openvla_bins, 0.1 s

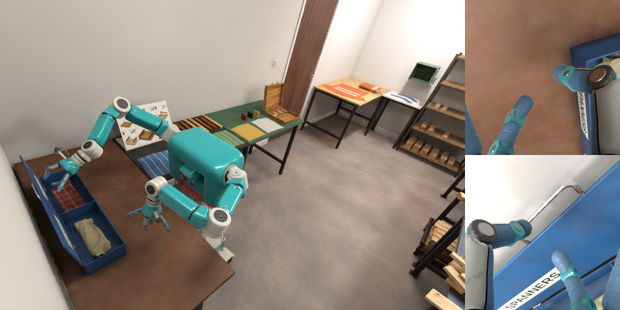R -802 113 1079, -70 65 -30, 21 59 78, 31, tips 0 -22 123, 96 0 108, 0 22 123, -96 0 109. L -376 312 1099, -30 86 42, -19 38 -91, 31, tips 0 22 123, 96 0 108, 0 -22 123, -97 0 108. Base. Camera 1116, 15 -81 -56

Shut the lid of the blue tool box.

121 133 125 128 127 129 63 128 128 128 128 128 128 128 128 128 128 128 128 130 128 128 128 129 128 63 128 128 128 128 128 128 128 128 128 128 128 128 128 128 128
